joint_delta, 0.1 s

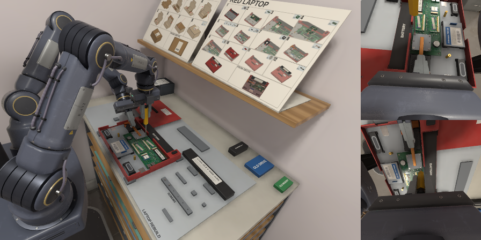R joints -39 43 -10 81 -11 67 -52, 473 26 144, 0 0 -100, 100 -1 0, 16. L joints 11 37 2 106 34 47 -125, 449 113 49, 0 -71 -70, -100 -1 0, 0. Torso joints 457. Base. Camera 134 -632 620, 53 64 -55, 81 -58 10

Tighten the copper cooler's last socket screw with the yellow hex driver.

R540496565502456507222484 L500503500501500496499500 B500500500
